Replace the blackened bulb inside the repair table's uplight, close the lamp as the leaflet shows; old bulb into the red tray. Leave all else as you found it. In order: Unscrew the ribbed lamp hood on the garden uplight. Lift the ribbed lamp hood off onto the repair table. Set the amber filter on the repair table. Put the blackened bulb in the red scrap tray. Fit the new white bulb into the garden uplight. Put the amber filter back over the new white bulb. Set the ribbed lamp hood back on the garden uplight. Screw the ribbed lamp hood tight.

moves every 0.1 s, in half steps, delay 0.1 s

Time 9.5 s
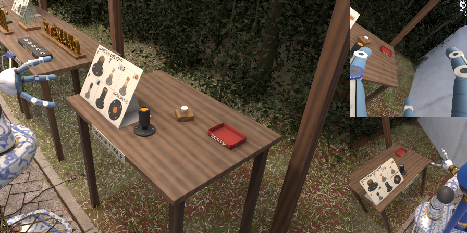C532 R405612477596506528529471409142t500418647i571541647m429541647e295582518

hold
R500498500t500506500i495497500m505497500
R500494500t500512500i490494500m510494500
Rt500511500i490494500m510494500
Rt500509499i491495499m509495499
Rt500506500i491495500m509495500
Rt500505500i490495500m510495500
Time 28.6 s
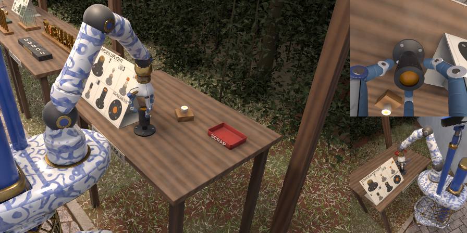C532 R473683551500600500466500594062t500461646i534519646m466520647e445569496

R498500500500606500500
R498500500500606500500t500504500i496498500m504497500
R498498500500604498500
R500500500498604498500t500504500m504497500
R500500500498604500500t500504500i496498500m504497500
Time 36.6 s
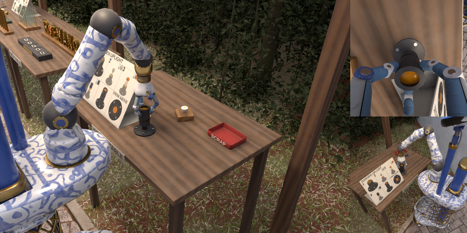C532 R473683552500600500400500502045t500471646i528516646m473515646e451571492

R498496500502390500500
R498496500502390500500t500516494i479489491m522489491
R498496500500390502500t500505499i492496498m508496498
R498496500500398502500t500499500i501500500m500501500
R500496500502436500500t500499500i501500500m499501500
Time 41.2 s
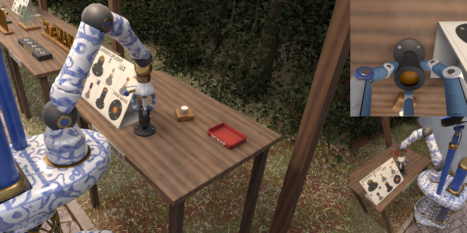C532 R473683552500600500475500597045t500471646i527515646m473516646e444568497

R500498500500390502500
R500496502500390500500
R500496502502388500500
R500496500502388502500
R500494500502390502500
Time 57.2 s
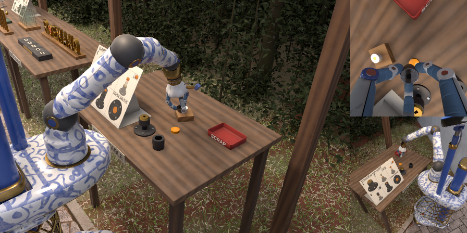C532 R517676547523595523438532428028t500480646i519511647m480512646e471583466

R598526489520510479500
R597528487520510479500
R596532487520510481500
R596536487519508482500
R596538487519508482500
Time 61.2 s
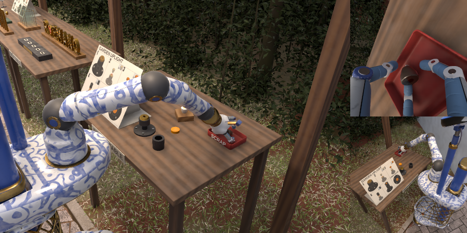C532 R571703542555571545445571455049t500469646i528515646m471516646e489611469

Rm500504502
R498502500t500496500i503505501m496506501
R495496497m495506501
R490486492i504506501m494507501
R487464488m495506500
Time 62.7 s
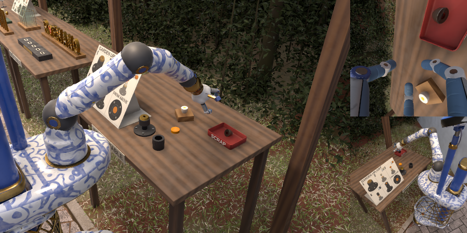C532 R546675561545574550422559482054t500465646i530518647m470518647e477589471

R461500539484508532500
R460504541480508531500
R462506541478508529500
R463510539477510527500
R463512539477512525500
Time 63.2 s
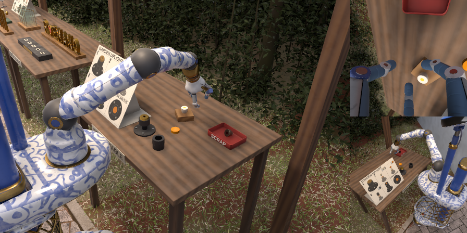C532 R535677571524591534407531482054t500465646i530518647m470518647e482597480

R464516541475512526500
R465518538473512524500
R465520538472512520500
R466522534473512516500
R475520526478510513500
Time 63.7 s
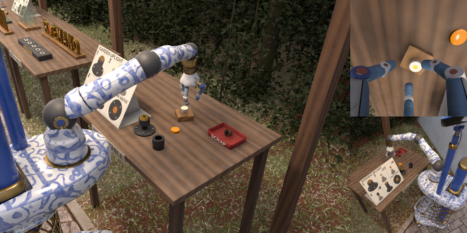C532 R524681581505599509401506488054t500465646i530518647m470518647e481608503

R483514518486506509500
R492508508493504504500
R497502503
hold
hold
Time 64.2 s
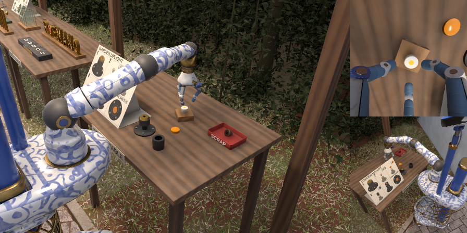C532 R521684584500600500400500493054t500465646i530518647m470518647e478616516

R497516497t500502500i498498500m503498500
R492532492i496497499m504497499
R494540493t500510498i488492496m513492496
R497538497t500501500i498499500m502498499
R500534500t500508498i490495497m510494497
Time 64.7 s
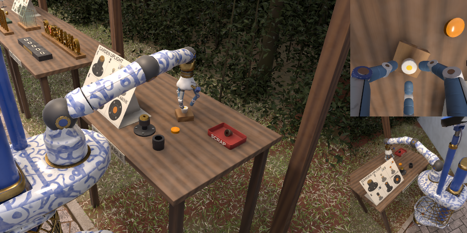C532 R520691583500600500400500493040t500471646i524513645m477513645e479616514

R500526500t500500501i502501502m498501502
R500518500t500502501i499499502m501500502
R500510500t500502501i500500502m500500502
R500504500t500503501i497499501m503498501
Rt500504500i495498500m504498500
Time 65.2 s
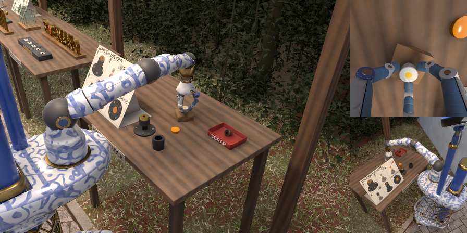C532 R520696583500600500400500493035t500474646i522513647m479512647e480619514

Rt500504500i496497500m504497500
Rt500504499i495497498m505497498
Rt500511495i485491492m515491492
Rt500519491i476486485m524486485
Rt500521489i474485483m526485483
R500496500i475485484
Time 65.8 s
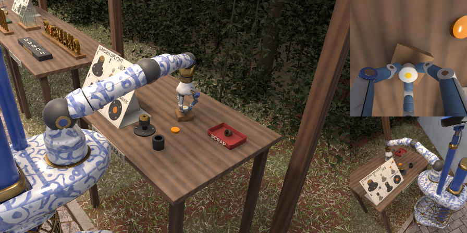C532 R520696583500600500400500493029t500477646i519511646m481511646e480619514

R500490500t500520490
R500482500
R500476500
R500468500
R500462500e499492496
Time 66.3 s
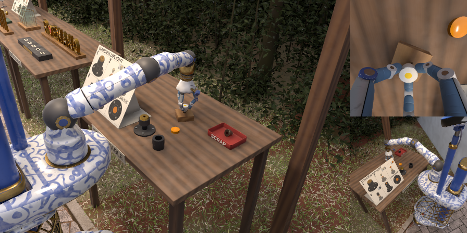C532 R520693583500600500400500493028t500477646i519511646m482511646e479617514

R500466500e500494498
R500476498
R500486500
hold
hold
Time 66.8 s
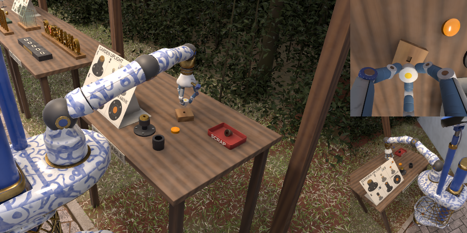C532 R520686583500600500400500493028t500477646i519511646m482511646e479615514

R484486481500494500500
R465470461500488500500
R446458442500482500500
R432456433500476502500
R422460431500472502500
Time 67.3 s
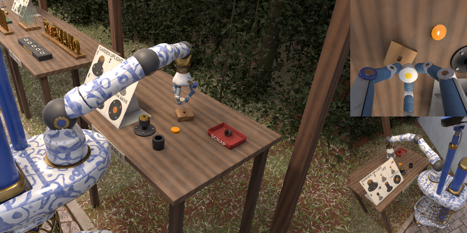C532 R512680574501600500402501483028t500477646i519511646m482511646e478600499

R414466433498472502500e477430423
R407476438498472502500e475440432
R405486441498472502500
R403496447498472502500
R405504457498476502500
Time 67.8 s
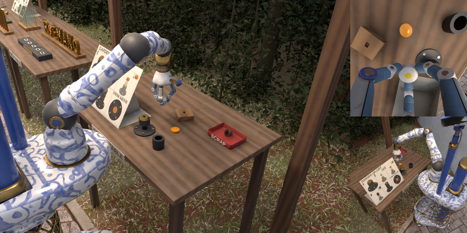C532 R491674559501600500408501460028t500477646i519511646m482511646e472585484

R424508469498482502500
R447508481500488502500
R472504492
R489500498
R498500498498500502500
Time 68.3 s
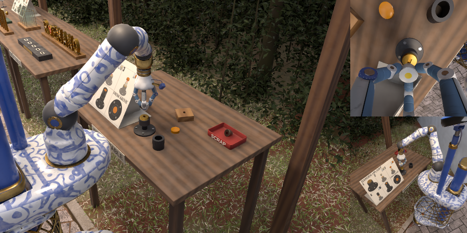C532 R473675552501600500415501447028t500477646i519511646m482511646e466578479

hold
hold
R498510500
R498520500
R498524500
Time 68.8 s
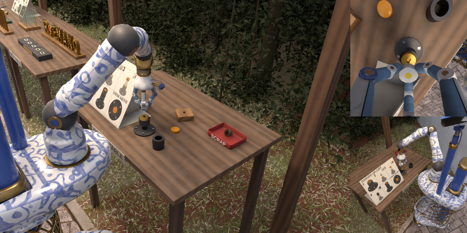C532 R473676552500600500415500447028t500477646i519511646m482511646e466579479

R498522498
R498518500
R500516500
R502512500
R500510500
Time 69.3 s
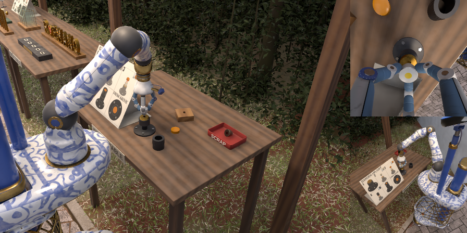C532 R473682552500600500415500447028t500477646i519511646m482511646e468581481

R500508500
R500508500
R500508500
R500508498
hold
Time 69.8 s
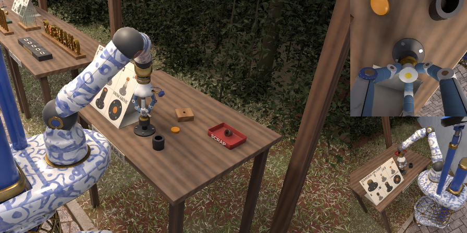C532 R473685552500600500415500447028t500477646i519511646m482511646e469582482

R500502500
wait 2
Rt500528484i466479474m534479473
R500504500t500532480i462477467m538476467
R500508500t500533479i461477466m539476466
R500514500
R500518500
R500522500
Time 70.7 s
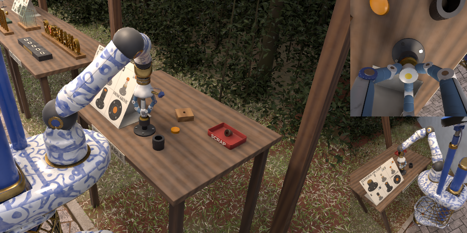C532 R473685552500600500415500447027t500478645i518511645m482511646e469582482

R500522500
hold
R500514500
R500506500
R500500500
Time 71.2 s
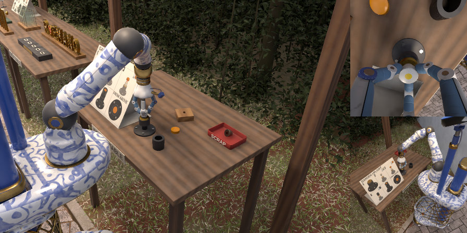C532 R473686552500600500415500447027t500478645i518511645m482511645e469582482

R500496500
R500496500
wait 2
R500498500t500518492i478487487m523487487
R500500500t500499500i499500500m501500500
Ri501500500m499500500
Rt500499500i501500500m499500500
R500502500t500499499i501500499m499500499
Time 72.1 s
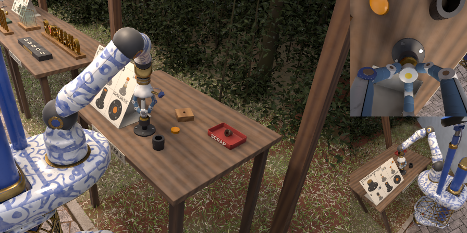C532 R473685552500600500415500447031t500476645i520512646m480512646e469582482

Rt500501499i499499499m501499499
R500496500t500494500i505503500m494503500
R500488500t500486501i512507500m487507500
R500476500t500486501i513507500m487507500
R502468500t500493501i508504501m492504501
R516472499i503501501m498501501
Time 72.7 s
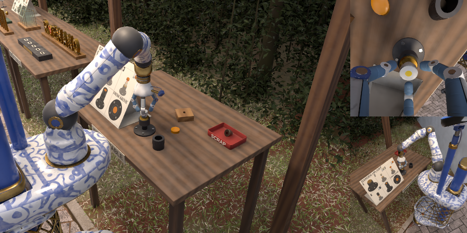C532 R473682552500600500415500447058t500463646i531519646m469518646e468580481

R533484499e510510488
R555496500e522522489
R574504500
R590512499
R598522499
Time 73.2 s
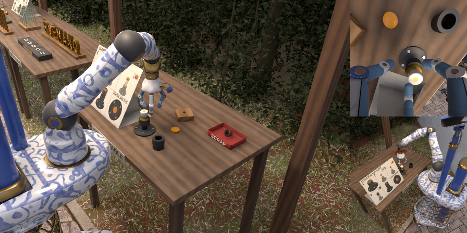C532 R484679552500600500415500447059t500463646i532519647m468518647e471584479

R594534500
R584546500
R563560499
R541568499
R518550500
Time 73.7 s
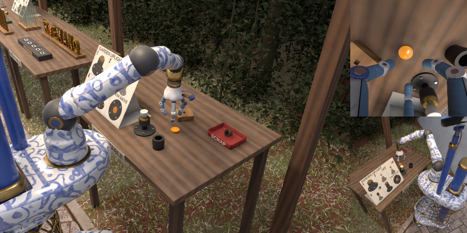C532 R507689551499600499415499447059t500463646i532519647m468518647e481597481

R506526501
hold
hold
R500500500
hold
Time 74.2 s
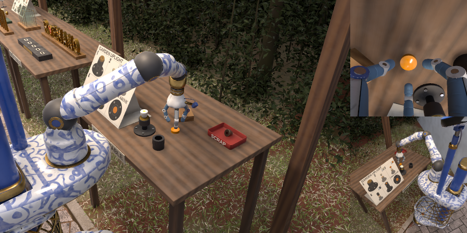C532 R509696551500600500415500447059t500463646i532519647m468518647e483601482

R500502500m501500500
R502514500t500503500i495497499m506497499
R504526501t500501500i499499500m501500500
R502532502
R500534500
R498530498
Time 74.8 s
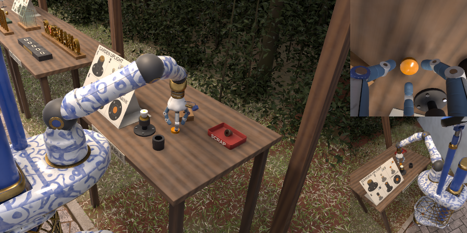C532 R510701552500600500415500447054t500464646i530517646m470517647e485603484

R500522498t500502500i498499500m503498500e508514498
R500514500t500504500i496498500m505497500
R500510500t500504500
Rt500504500i496498500m505497500
Rt500504500i496498500m505497500
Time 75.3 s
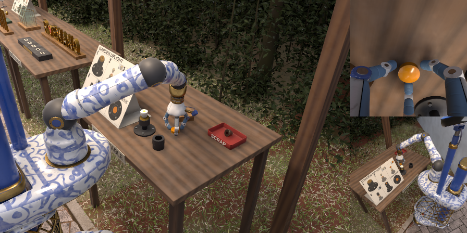C532 R510707551500600500415500447049t500467646i528516647m473516647e486606484

Rt500504500i496498500m505497500
Rt500504500i496498500m505497500
Rt500504500i496498500m505497500
Rt500504500i496498500m502499500
Rt500503499i495497498m506497498
R502500500t500507497i490494496m511494495
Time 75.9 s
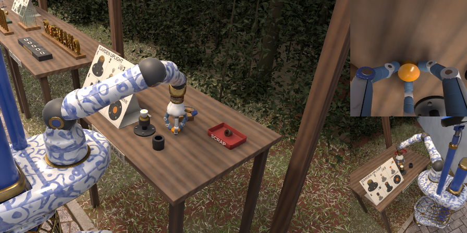C532 R509707551500600500415500447039t500473647i524514647m477513647e486606484

R502494500t500510496i486492494m516491493
R500482500m514492493
R498466500
R490436500m513492494
R480412500
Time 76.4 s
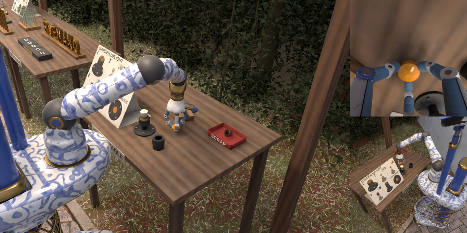C532 R509699552500600500415500447036t500474646i524513646m479512646e484602483

R459408501
R443420500
R431434501e466450483
R422446500
R418460499
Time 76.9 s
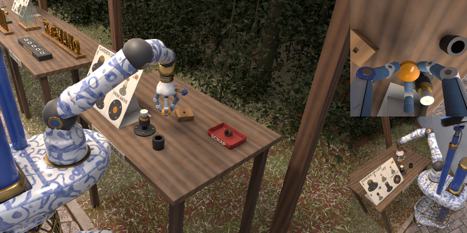C532 R495680552501600500415501447036t500473646i524513646m479512646e476589479

R418470501
R426480500
R436490499
R453498500
R469504501
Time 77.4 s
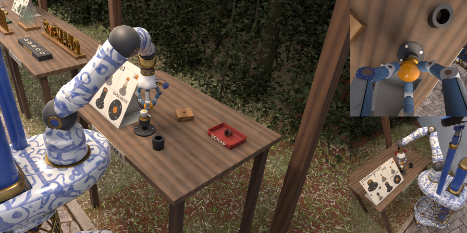C532 R476675552501600500415501447036t500474646i524513646m479512646e467579478

R484508501
R494510501
hold
hold
hold
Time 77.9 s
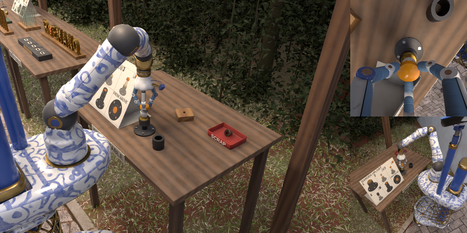C532 R473676552500600500415500447036t500473646i524513646m479512646e466579479

R496508501
R493516504
R495518503t500510496i486493494m512492495
R498516500
R500514500
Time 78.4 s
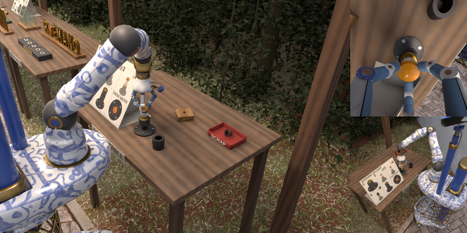C532 R472680552500600500415500447036t500474646i523513646m479512646e467580480

R500512500t500507497i490494496m509494496
R500510500t500502499i497498499m504498499
R500510500t500499500i501500500m500500499
Rt500499501i502500501m500501500
Rt500498500i502501500m499501499
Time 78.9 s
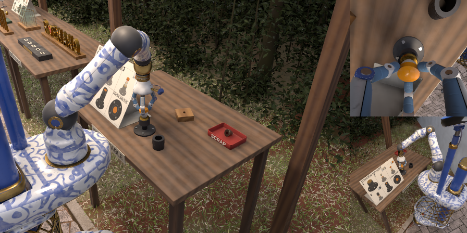C532 R472682552500600500415500447039t500472646i524514646m477513647e468581481

Rt500498500i502501500m499501500
Rt500494500i505503500m494504500
Rt500493500i506503500m493504500
hold
Rt500500501i500500501m499500500
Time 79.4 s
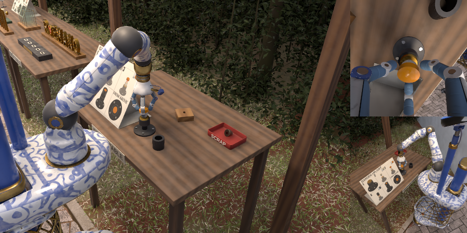C532 R472682552500600500415500447053t500465646i530517646m470517647e468581481

R502500498t500504500i496498500m504497500
R505500497m504498500
R507500496t500501500i499499500m501500500
Rt500504499i495497498m505498498
Rt500502500i498499500m502499500
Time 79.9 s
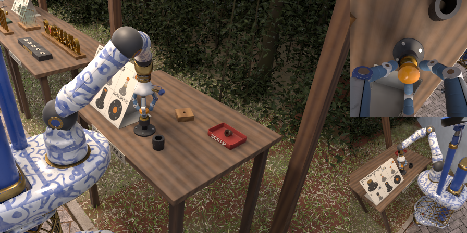C532 R473683552500600500415500447046t500468646i527515646m474515646e468581481

Ri497498499m503498499
Rt500505499i494497498m506496498
Rt500501500i499500500m501499500
Rt500504499i495498499m505497499
Rt500498501i503502501m497502501
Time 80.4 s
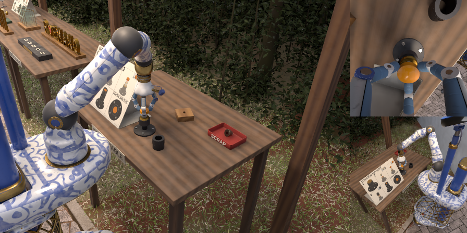C532 R473683552500600500415500447040t500472646i524514646m476514646e468581481

Rt500494501i506503501m495503501
Rt500493501i507504501m494504501
Rt500496500i504502500m496502500
Rt500500499i501500500m499501500
R500496500500498500500t500496500i504502500m496502500
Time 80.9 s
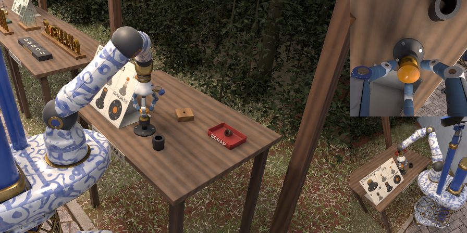C532 R473683552500600500415500447052t500466647i529517646m471517647e468581481

R500492500500494500500t500492500i506504500m493504500
R500484500500490500500i506504500
R500472500500488500500
R504470491500486500500t500499500
R512478479500486500500
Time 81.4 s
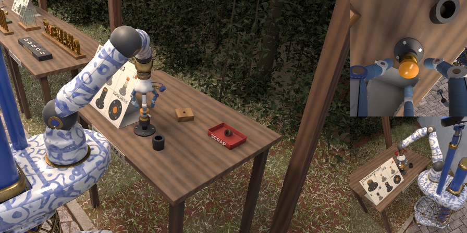C532 R473678552500600500419500441066t500459647i535520647m465520647e468580480

R524488460500484500500
R534494441500484500500
R542500428500484500500e501504430
R546508418500486500500
R548518418500486500500
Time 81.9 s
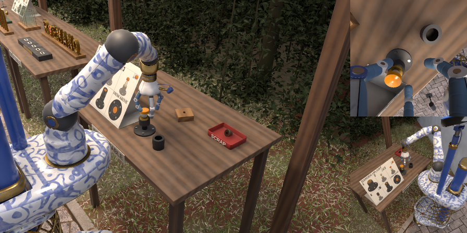C532 R483677535500600500430500429066t500459647i535520646m464521647e467580463

R545524425500486500500
R536532439500486500500
R525542456500490500500
R513538475500494500500
R504524491
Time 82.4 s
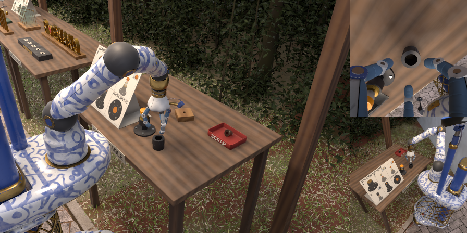C532 R491686521500600501437500422066t500459647i535520646m464521647e469584453

R500512498
hold
hold
R500502502
R500518500
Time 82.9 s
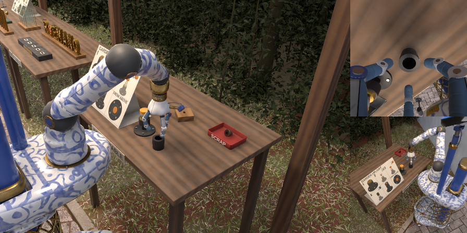C532 R491687520500600500438500422066t500459647i535520646m464521647e470585453

R500538500
R500548500
R498548500
R498542500
R500532500t500503500i498499500m503499500
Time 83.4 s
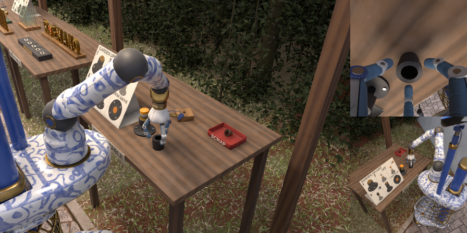C532 R491698521500600500438500422066t500459647i535520646m464521647e474589455

R500522500t500505500i496498500m504497500
R500512500t500505500m504497500
R500504500t500505500i496498500m504497500
Rt500505500i496497500m505498500
Rt500505500i496497500m505498500
